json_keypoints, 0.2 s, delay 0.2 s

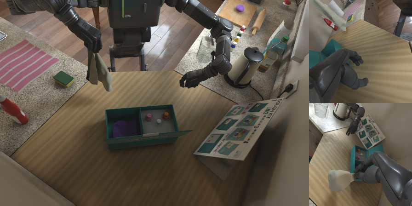R 404 -234 378, 0 0 -100, 43 90 -1, 0, tips 16 43 125, 27 49 125, 8 52 127, -10 43 56, -22 42 51. L 459 238 123, 0 0 -100, 26 97 0, 46, tips 15 -16 124, 24 -77 125, 6 -77 125, -10 -40 66, -21 -39 60. Base. Camera 1045 -199 988, -49 22 -85, 22 97 12
{"right": {"points": [404.3, -233.4, 498.0, 399.4, -242.9, 378.1, 408.1, -224.9, 378.0], "thumb": [16.0, 42.7, 124.8], "index": [27.0, 48.6, 125.2], "middle": [7.9, 52.1, 126.6], "ring": [-9.9, 42.7, 56.0], "little": [-21.9, 41.8, 50.6]}, "left": {"points": [458.9, 237.6, 243.2, 467.9, 269.4, 123.3, 451.1, 205.8, 123.2], "thumb": [14.7, -16.3, 124.2], "index": [23.9, -77.2, 125.0], "middle": [6.2, -77.1, 124.9], "ring": [-9.8, -40.3, 66.1], "little": [-21.5, -39.2, 59.6]}, "base": [0.0, 0.0, 0.000]}

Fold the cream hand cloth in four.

{"right": {"points": [402.3, -195.2, 498.1, 397.7, -204.5, 378.1, 405.6, -186.1, 378.1], "thumb": [19.0, 72.3, 110.8], "index": [19.0, 34.9, 118.8], "middle": [4.3, 35.9, 117.2], "ring": [-10.2, 42.2, 56.2], "little": [-21.4, 41.5, 50.7]}, "left": {"points": [458.9, 237.8, 243.2, 467.8, 269.3, 123.2, 451.1, 206.0, 123.2], "thumb": [14.9, -16.9, 124.2], "index": [23.8, -77.2, 125.0], "middle": [6.2, -77.1, 124.8], "ring": [-9.5, -39.6, 65.5], "little": [-21.8, -39.5, 59.1]}, "base": [-0.1, 0.0, 0.000]}
